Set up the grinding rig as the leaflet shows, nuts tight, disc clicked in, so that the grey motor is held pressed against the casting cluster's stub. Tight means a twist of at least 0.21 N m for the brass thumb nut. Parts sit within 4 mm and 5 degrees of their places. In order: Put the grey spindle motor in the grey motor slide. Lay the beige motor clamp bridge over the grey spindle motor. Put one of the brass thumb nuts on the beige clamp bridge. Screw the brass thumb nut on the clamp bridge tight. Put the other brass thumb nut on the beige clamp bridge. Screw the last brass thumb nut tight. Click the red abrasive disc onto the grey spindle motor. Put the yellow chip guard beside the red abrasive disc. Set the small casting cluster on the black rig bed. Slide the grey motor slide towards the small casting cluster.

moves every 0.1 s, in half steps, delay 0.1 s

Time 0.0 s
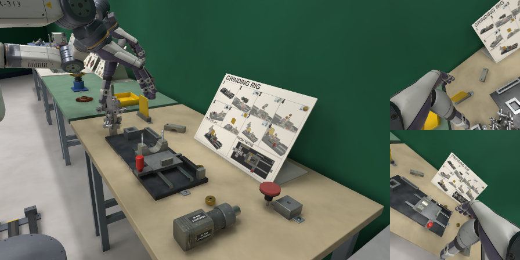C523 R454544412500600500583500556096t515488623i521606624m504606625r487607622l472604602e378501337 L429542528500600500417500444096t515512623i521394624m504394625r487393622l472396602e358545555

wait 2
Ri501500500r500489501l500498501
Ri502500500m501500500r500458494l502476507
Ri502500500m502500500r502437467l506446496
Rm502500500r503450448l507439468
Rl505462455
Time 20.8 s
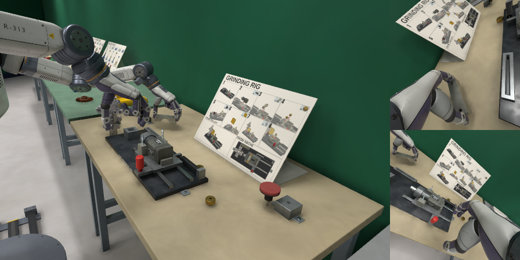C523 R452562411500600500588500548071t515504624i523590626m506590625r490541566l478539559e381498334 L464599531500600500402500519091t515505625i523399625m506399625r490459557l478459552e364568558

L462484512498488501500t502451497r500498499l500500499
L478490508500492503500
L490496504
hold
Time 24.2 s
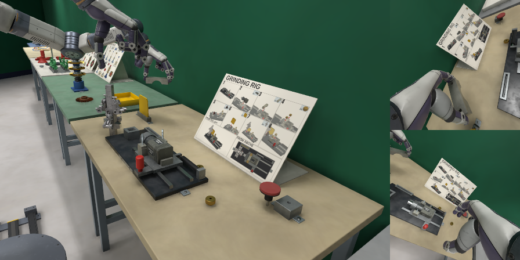C523 R452523411500600500588500548071t515504624i523590626m506590625r490541566l478539559e381459334 L456558534499600500401499510091t515505624i523399625m506399625r490457556l478458551e358531564

B505483501
B508474501
L503500495500500500500 B509465500
B511458500
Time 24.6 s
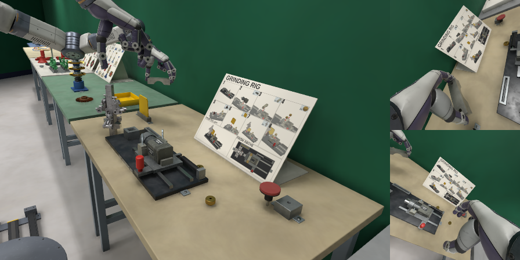C523 R456523406500600499587500548071t515504624i523590626m506590625r490541566l478539559e385459329 L460558529500600499400500510091t515505624i523399625m506399625r490457556l478458551e361531558

B513452500
B514447501
B515442501
B516439501
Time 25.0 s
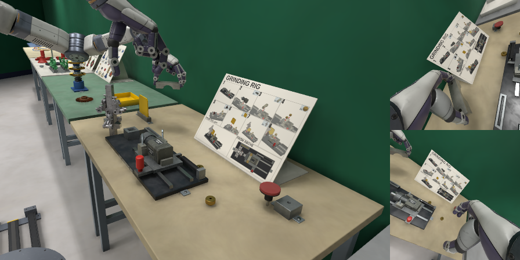C523 R468523388500600500587500548071t515504624i523590626m506590625r490541566l478539559e397459311 L472558511500600499400500510091t515505624i523399625m506399625r490457556l478458551e373531541

B518436500
L502498499 B518433500
B518431501
B518432501
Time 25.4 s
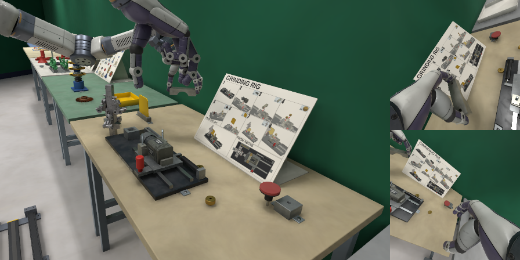C523 R484523364500600500587500549071t515504624i523590626m506590625r490541566l478539559e413459287 L488558487500600499400500510091t515505624i523399625m506399625r490457556l478458551e389531517

B517435501
B517437500
B516441500
Lt501452497i499528503 B514446501
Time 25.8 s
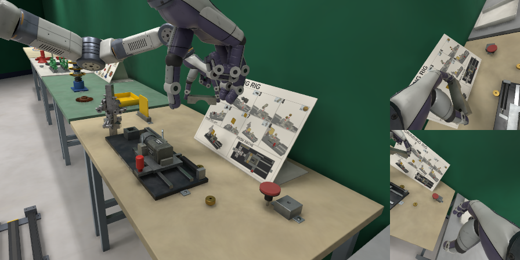C523 R501523339500600500587500549071t515504624i523590626m506590625r490541566l478539559e431459262 L505558462500600500400500510091t515505624i523399625m506399625r490457556l478458551e406531492

B513451501
B511456500
B509463500
B508471501
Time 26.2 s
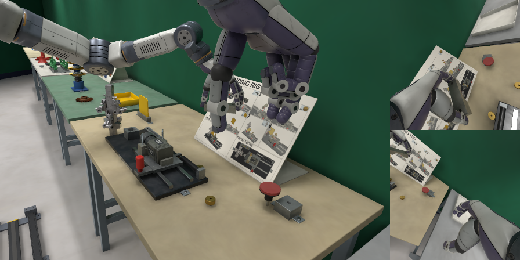C523 R514524321500600500587500549071t515504624i523590626m506590625r490541566l478539559e443459243 L517558443499600500400500509091t514505624i524399625m506399625r490457556l478458551e418531473

B506479501
B503487500
hold
hold
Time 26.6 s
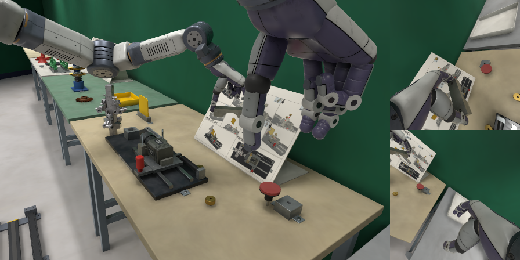C523 R520524312500600500587500549071t515504624i523590626m506590625r490541566l478539559e449459235 L523558435499600500400499509091t514505624i524399625m506399625r490457556l478458551e424531465

Lt503452497
hold
hold
hold
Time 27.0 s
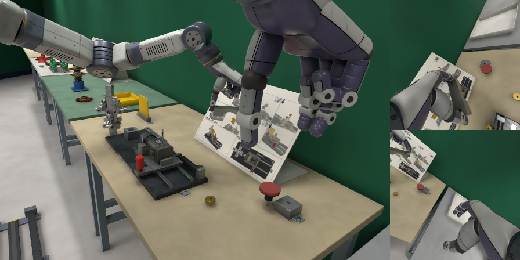C523 R519523313500600500587500549071t515504624i523590626m506590625r490541566l478539559e449459235 L523558436500600499400500509091t514505624i524399625m506399625r490457556l478458551e424531465

hold
hold
hold
hold
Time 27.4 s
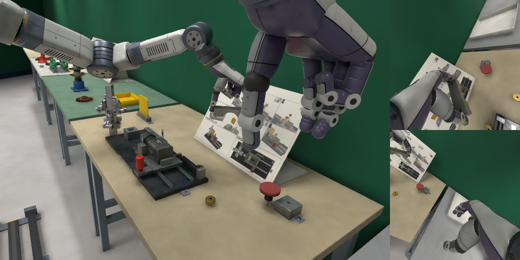C523 R519523312500600500587500549071t515504624i523590626m506590625r490541566l478539559e449459235 L523558435500600500400500509091t514505624i524399625m506399625r490457556l478458551e424531465

L500500500
L489502502500496500500
L474504507500492500500
L452510515500484500500
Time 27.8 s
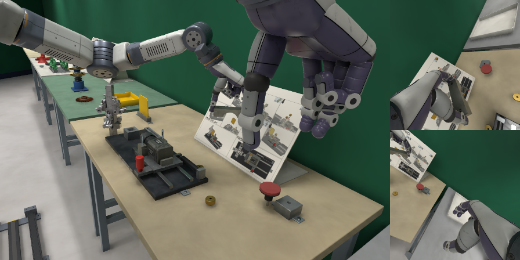C523 R520523312500600500587500549071t515504624i523590626m506590625r490541566l478539559e449459235 L522558435500600499400500508091t514505624i524399625m506399625r490457556l478458551e423531465

L432516522500478500500t504452497i498528502
L407524531500470500500
L390526535500464500500
L381528537500460503500
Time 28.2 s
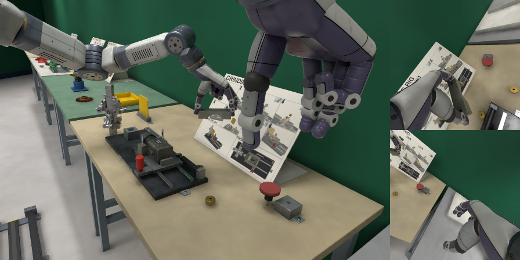C523 R519523312500600500587500549071t515504624i523590626m506590625r490541566l478539559e449459235 L509562440500600500400500493091t515506624i523400625m506400625r490457556l478458551e411535471

L378530537500460503500
L381530537500460503500
L384530538501462502500
L396526533501466502500e409480527
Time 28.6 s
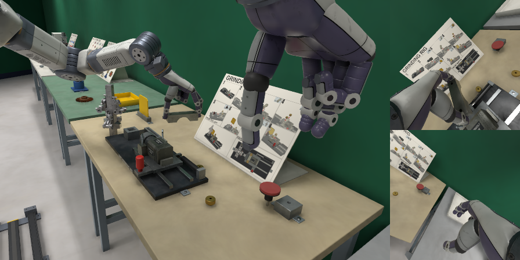C523 R519523312500600500587500549071t515504624i523590626m506590625r490541566l478539559e449459235 L484568447500600499406500465091t516506624i523400625m506400625r490457556l478458551e390537479

L409526529500470503500
L433528521498478501500
L457530514498486501500t501452498m500526499
L478528508501492502500
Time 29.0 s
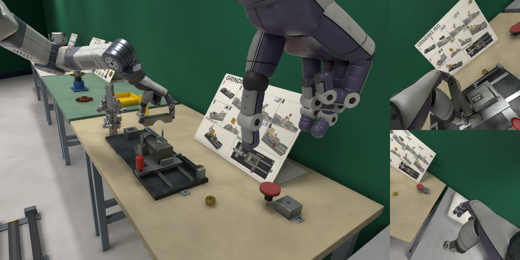C523 R519523312500600500587500549071t515504624i523590626m506590625r490541566l478539559e449459235 L465573453500600499416500446091t516506624i523400625m506400625r490457556l478458551e373533483

L493524504
L500514500
hold
hold
